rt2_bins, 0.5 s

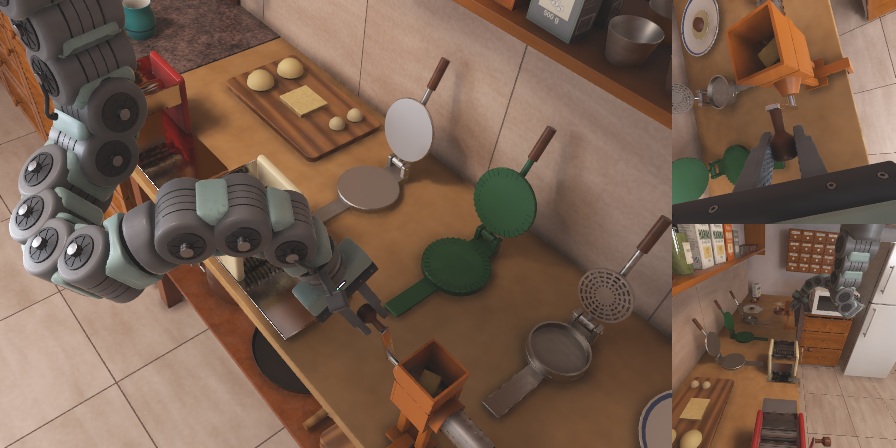R 393 -362 247, 47 -19 -86, -88 -17 -45, 26. Base. Camera 49 -804 1065, 35 58 -74, 88 -47 5

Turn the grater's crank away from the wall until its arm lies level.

0 108 124 119 130 116 127 207 128 128 128
